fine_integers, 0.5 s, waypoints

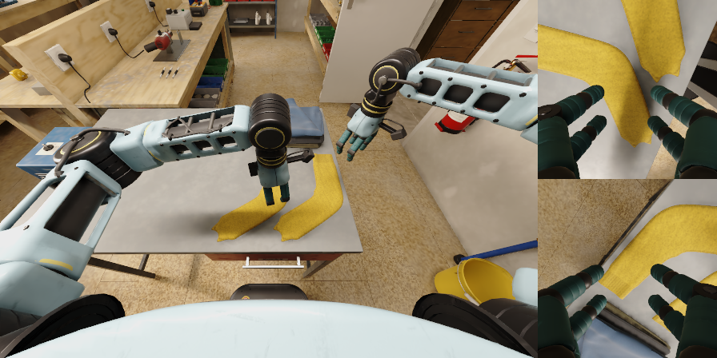R 509 -250 273, 4 -2 -100, -65 76 -4, 46, tips 18 -31 131, 19 31 131, -19 31 131, -19 -31 131. L 374 -13 259, 6 -4 -100, -97 -22 -4, 45, tips 19 31 131, 19 -31 131, -19 -31 131, -19 31 131. Base. Head 0 55. Camera 126 -1 662, 57 0 -82, 0 -100 0
50860,-24970,27337,-10770,29124,-476,4586,1836,-3102,13077,1857,3104,13124,-1857,3115,13057,-1857,-3137,13129,37370,-1259,25934,-24529,19576,-1100,4547,1853,3083,13128,1857,-3084,13107,-1857,-3083,13124,-1857,3070,13102,0,0,0,-14,9585

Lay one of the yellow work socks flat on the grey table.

55552,-21737,18466,-1343,31437,-69,4553,1836,-3157,13074,1857,3071,13060,-1857,3153,13062,-1857,-3136,13054,33799,-8452,17594,-27538,15008,18,4581,1853,3155,13119,1857,-3123,13111,-1857,-3068,13136,-1857,3155,13115,18,9,1,-9,9584
